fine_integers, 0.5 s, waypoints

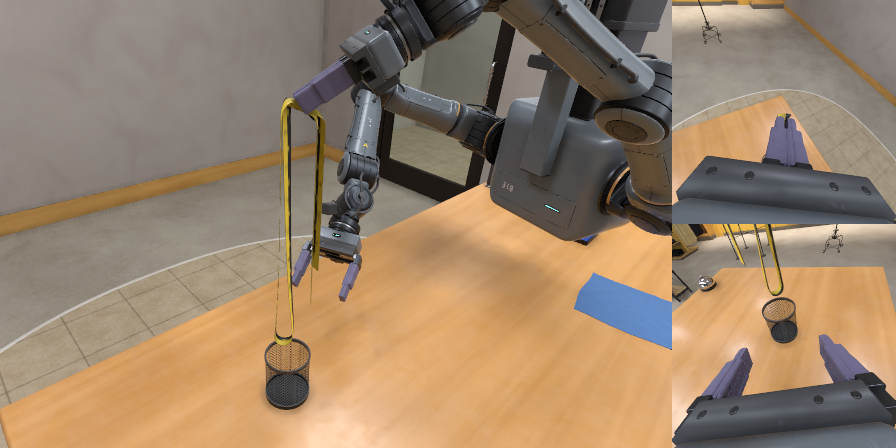R 659 -10 147, 66 53 -53, 63 -77 0, 94. L 746 91 543, 77 -27 -58, -34 -94 0, 3. Base. Camera 984 601 669, -44 -76 -48, -88 47 6
65947,-1028,14660,-23554,-8413,-12994,9400,74559,9096,54327,26202,-4577,13592,293,0,0,0

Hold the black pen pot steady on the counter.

65944,-1020,14670,-23554,-8410,-12993,9400,74567,9107,54304,26203,-4557,13593,0,-7,10,3
